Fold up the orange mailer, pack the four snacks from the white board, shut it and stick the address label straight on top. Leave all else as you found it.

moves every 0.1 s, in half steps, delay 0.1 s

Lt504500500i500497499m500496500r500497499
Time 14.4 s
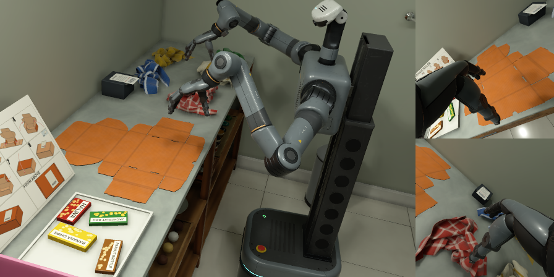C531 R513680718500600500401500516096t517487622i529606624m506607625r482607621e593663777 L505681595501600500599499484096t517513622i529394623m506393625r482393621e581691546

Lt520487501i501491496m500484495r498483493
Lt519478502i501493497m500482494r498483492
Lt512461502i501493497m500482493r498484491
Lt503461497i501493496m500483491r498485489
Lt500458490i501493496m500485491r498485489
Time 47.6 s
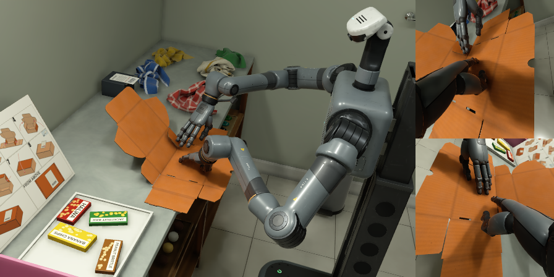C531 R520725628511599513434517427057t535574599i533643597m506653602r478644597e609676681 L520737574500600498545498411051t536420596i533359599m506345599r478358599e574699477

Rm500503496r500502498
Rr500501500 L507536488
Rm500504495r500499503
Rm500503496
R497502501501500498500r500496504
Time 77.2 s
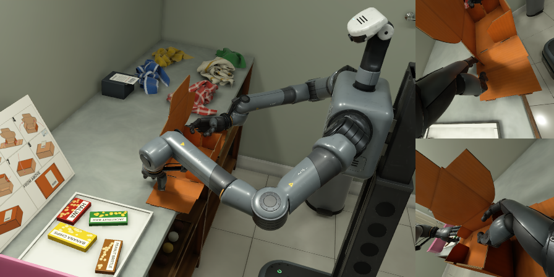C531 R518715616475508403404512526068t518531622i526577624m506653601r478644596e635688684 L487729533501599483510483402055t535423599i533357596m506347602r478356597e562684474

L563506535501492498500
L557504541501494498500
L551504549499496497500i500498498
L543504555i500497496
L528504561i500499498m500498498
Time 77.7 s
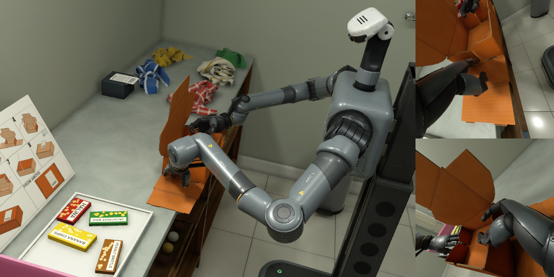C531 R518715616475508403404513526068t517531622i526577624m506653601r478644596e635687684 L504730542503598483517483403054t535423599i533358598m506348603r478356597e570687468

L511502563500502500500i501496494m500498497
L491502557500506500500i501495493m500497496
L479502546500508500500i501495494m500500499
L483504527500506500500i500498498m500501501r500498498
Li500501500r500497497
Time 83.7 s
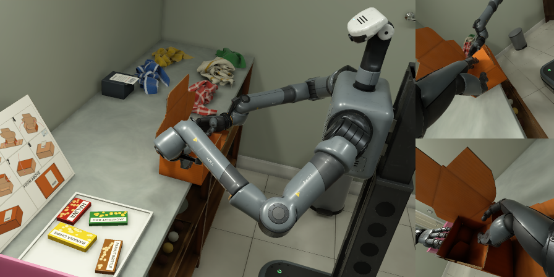C531 R518714616475508404404513526068t517531622i526578624m506653601r478645596e635687684 L503713549503599515478515404050t534429604i533364603m506360613r479365606e565689474

L487506527t487542506i497529507m500546493r502518503
L493506521i499515502m500511498r501510501
L498504517496500500500i499513501m500487505
L498504520i499511501m500480506
L498504520m500483504
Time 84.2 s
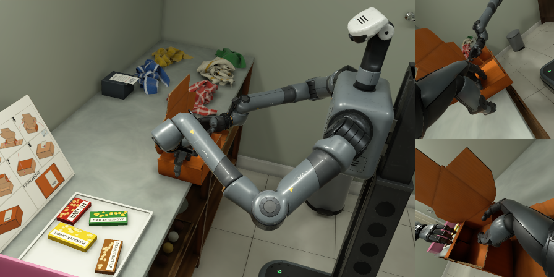C531 R518714616475508404404513526068t517531622i526578624m506653601r478645596e635687684 L502711556504599513474514404054t517492624i527412624m506431620r484412621e561688479

L497504519496500503500
L498504520
L497504521496500500500i500497500
L500504521i500495500
L500502521497502501500i501494500
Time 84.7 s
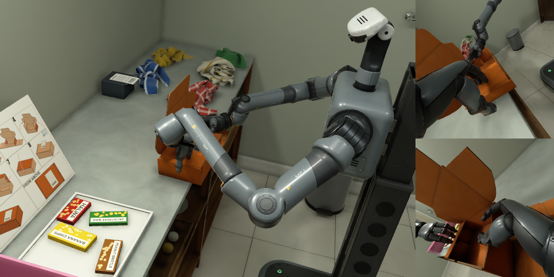C531 R518715616475508404404513526068t517531622i526578624m506653601r478645596e635687684 L503710560503599511474512404059t517493624i526421625m506414624r484413621e559688481

L500500521i501494500
R498524504 L500500521i501494500
R498518504496500498500 L500500521497500501500
R497510505496502498500 L499500518i500497500
R497504505497504501500 L501500519i500498500
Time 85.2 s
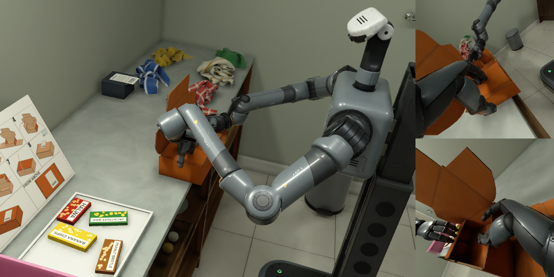C531 R518714616475508404404514526068t516531622i526578624m506653601r478645596e635686685 L505709565502600509472510404063t517493624i527414625m506414624r484413621e557688484

R497504505t503499500 L500500516498502499500
Rt508499501 L500500509
R498506504t511500501
Rt508499500 Li500501500
R500504500498500499500t502500500i500501500 L500502500
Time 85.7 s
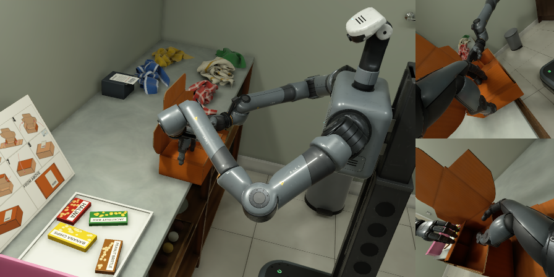C531 R517714617473507404405513528071t521529623i527579624m506653601r478644596e635686685 L505709568503600508472509405063t517493624i527412625m506414624r484413621e556688486

Rt495500499
R499504502t493501499 Li500501500
Rt494501499 Li500502500m500499501
Rt492500499
R500500500500500500500t491499499i500501499 L500500500
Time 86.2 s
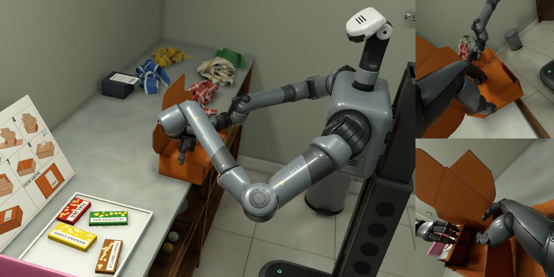C531 R517714617473507404405513528069t520530622i527580624m506653601r478644596e635686685 L505709568503600508472509405063t517493624i527413625m506414624r484413621e556688486

Rt490498500
Ri500501500
Rt496500500
Rt501500500
hold
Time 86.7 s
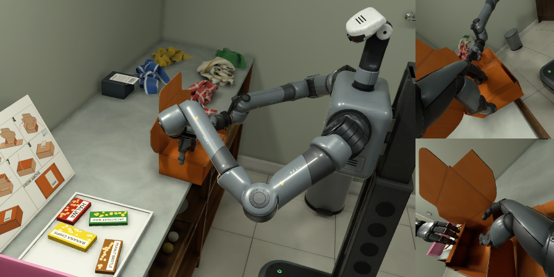C531 R517713617473507404405513528070t513531621i527582624m506653601r478644596e635685685 L505709568503600508472509405063t517493624i527414625m506413625r484413621e556688485

R501510498 Lm500500499
R499514497498500499500 L500502500
R501516498t503498500
Rt504498501i500501500
Rt503497501 L500504500
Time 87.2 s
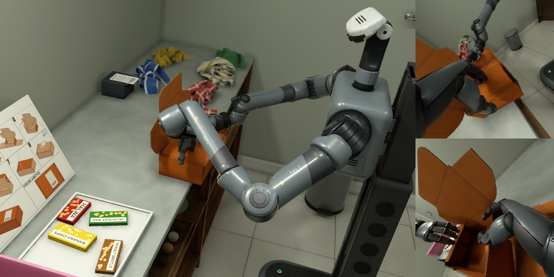C531 R517714616473507404405513528068t518532621i527581624m506653601r478644596e634686685 L505709568503600508472509404063t517493624i527414625m506413624r484413621e556688485

Rt498498500
Rt494500499
Rt490502499
hold
Rt497499501 L500500500
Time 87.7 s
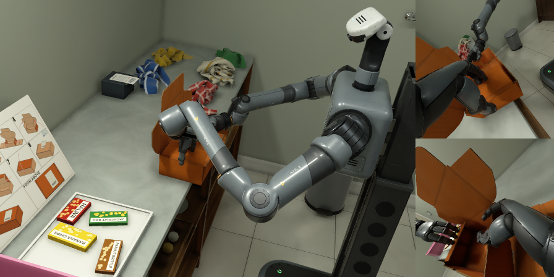C531 R517714616473507404405513528068t519532621i527581624m506653601r478644596e635686685 L505709568503600508472509405063t517493624i527414625m506413624r484413621e556688485

Rt499495501
Rt501494501i500502500 Li500499500
hold
Rt499498500
R500512500t496500500
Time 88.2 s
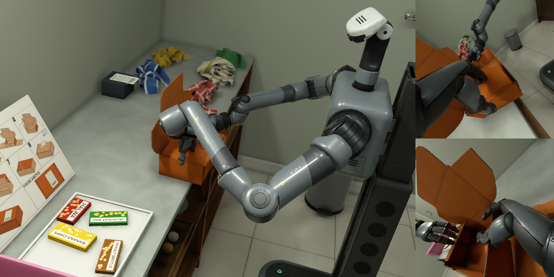C531 R517714616473507404405513528070t520531622i527582624m506653601r478644596e634686685 L505709568503600508472509404063t517493624i527414625m506413624r484413621e556688485

L499504502
R502514501 L502516505497500501500
R504516500 L502528508495500502500
L501532507495500502500
Rt497497500 L499534506495500502500i500501500m500500501
